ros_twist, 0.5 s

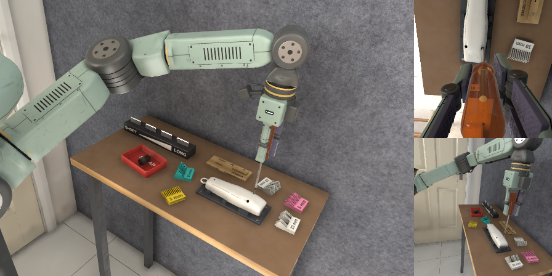R 516 -512 972, 1 2 -100, 96 -29 0, 25. Camera -137 -468 1406, 83 12 -55, 20 -98 9

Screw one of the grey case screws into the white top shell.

twist: {linear: {x: 0.000, y: 0.001, z: -0.014}, angular: {x: 0.00, y: 0.00, z: 0.00}}
gripper: {position: 0.015}
